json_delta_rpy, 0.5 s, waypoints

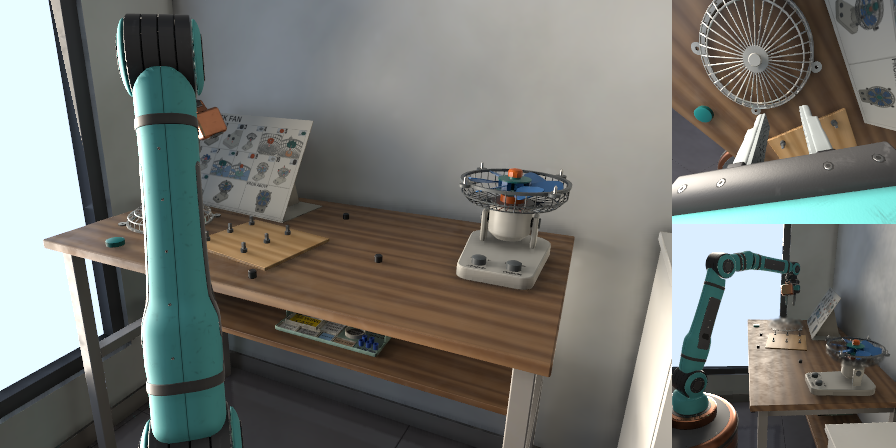R 757 288 178, 0 -1 -100, 74 -67 0, 39. Base. Camera -497 -293 441, 94 14 -32, 14 -99 0

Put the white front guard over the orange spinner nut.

{"arm": {"position": {"x": 13.1, "y": 76.7, "z": -72.0}, "rotation": {"roll": 0.5, "pitch": -0.2, "yaw": 8.3}}, "base": {"forward": 0.1, "left": 0.1, "turn_left": 0.0}}
